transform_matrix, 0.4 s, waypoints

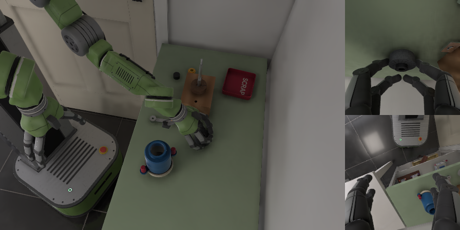R 374 -109 236, 0 0 -100, 0 100 0, 126, tips 18 -74 147, 18 74 147, -18 74 147, -18 -74 147. L 659 214 29, 55 27 -79, -44 90 0, 50, tips 18 32 146, 18 -34 147, -18 -9 141, -18 9 141. Base. Camera 824 -256 918, -29 45 -84, 85 53 0
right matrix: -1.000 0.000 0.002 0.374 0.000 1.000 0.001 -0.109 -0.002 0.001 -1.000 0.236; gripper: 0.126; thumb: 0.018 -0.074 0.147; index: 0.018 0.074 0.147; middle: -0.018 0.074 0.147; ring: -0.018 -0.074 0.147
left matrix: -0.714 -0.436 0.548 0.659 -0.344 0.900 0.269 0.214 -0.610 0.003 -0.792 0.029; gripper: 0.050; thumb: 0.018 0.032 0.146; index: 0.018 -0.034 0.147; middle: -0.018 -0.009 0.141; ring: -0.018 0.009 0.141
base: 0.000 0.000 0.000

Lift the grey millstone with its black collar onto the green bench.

right matrix: -1.000 0.000 0.003 0.373 0.000 1.000 0.001 -0.108 -0.003 0.001 -1.000 0.236
left matrix: -0.713 -0.436 0.548 0.659 -0.345 0.900 0.267 0.214 -0.610 0.002 -0.792 0.029; gripper: 0.055; thumb: 0.018 0.036 0.147; index: 0.018 -0.037 0.147; middle: -0.018 -0.012 0.141; ring: -0.018 0.012 0.141
